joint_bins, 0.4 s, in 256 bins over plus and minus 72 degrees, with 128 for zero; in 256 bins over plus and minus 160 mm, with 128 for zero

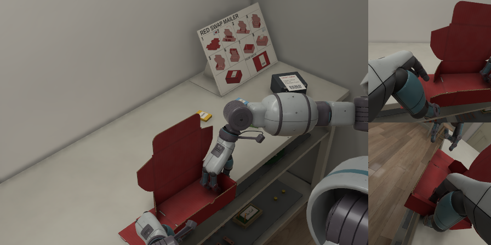R joints 73 40 -61 103 75 -70 -35, 636 -72 24, -1 -12 -99, 8 99 -12, 13, tips 21 40 154, 30 72 154, 5 75 154. L joints 16 33 2 125 48 -54 31, 593 221 71, 16 -60 -78, -99 -8 -14, 44, tips 21 -13 153, 21 -102 155, 8 -55 93. Torso joints 444. Base. Camera -90 835 1154, 56 -57 -60, -71 -70 0

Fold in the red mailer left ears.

128 128 128 128 128 128 128 38 128 128 128 128 130 128 129 129 128 125 125 129 127 126 132 129 95 128 128 128 128 128 128 128 128 128 128 128 128 128
